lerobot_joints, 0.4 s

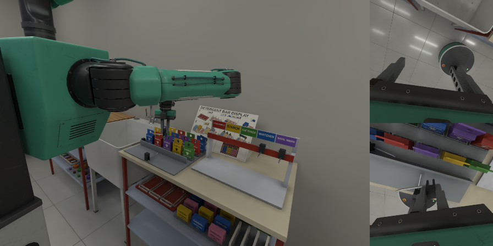R joints 93 40 -104 112 -92 78 59, 526 -155 168, 0 0 -100, 22 -98 0, 18. L joints 110 90 -86 117 102 -111 29, 401 502 376, 0 0 -100, 0 -100 0, 110. Torso joints 740. Base. Camera -276 -592 481, 89 35 -28, 38 -92 6
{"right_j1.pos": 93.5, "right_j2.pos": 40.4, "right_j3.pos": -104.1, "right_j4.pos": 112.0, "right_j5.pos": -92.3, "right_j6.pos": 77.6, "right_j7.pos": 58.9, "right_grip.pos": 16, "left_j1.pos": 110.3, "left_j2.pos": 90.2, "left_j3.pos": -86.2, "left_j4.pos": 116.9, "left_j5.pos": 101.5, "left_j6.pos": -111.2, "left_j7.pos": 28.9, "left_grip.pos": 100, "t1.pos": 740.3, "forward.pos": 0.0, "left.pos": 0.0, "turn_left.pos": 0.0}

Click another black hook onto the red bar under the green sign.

{"right_j1.pos": 98.0, "right_j2.pos": 53.8, "right_j3.pos": -105.4, "right_j4.pos": 113.8, "right_j5.pos": -89.2, "right_j6.pos": 79.8, "right_j7.pos": 25.8, "right_grip.pos": 0, "left_j1.pos": 110.7, "left_j2.pos": 89.9, "left_j3.pos": -85.8, "left_j4.pos": 116.6, "left_j5.pos": 101.9, "left_j6.pos": -111.9, "left_j7.pos": 29.0, "left_grip.pos": 100, "t1.pos": 733.3, "forward.pos": 0.0, "left.pos": 0.1, "turn_left.pos": 0.0}
